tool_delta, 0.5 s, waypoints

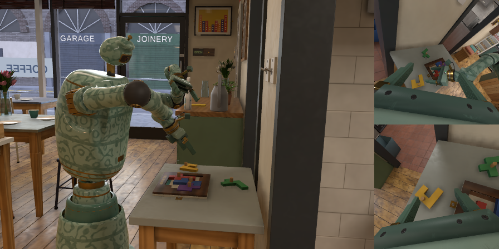R 11 360 1489, 55 79 26, 44 0 -90, 85. L 3 128 1626, 37 50 -79, -75 -34 -57, 110. Base. Camera 466, 0 16 99, 100 -2 0

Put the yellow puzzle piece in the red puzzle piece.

R497453514541501447500 L500500500 B500500500
